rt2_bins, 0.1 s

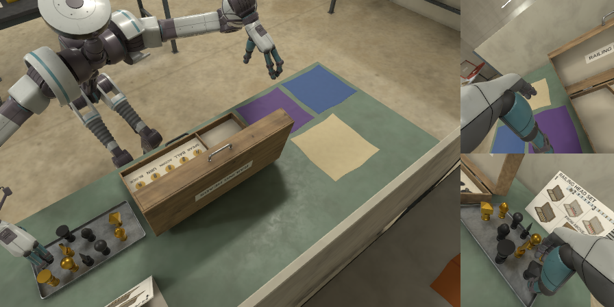R 624 -617 76, 0 -1 -100, 99 14 0, 52, tips 21 22 153, 30 94 155, 6 94 154. L 752 369 308, 0 0 -100, -100 0 0, 119, tips 22 14 152, 30 -130 154, 6 -130 154. Base. Camera 1358 -429 1056, -43 43 -79, 74 67 -4

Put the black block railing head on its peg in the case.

0 128 128 125 128 128 128 143 128 128 128 128 128 128 128 128 128 128 128 128 128 128 128 0 128 128 128 128 128 128 128 128 128 128 128 128
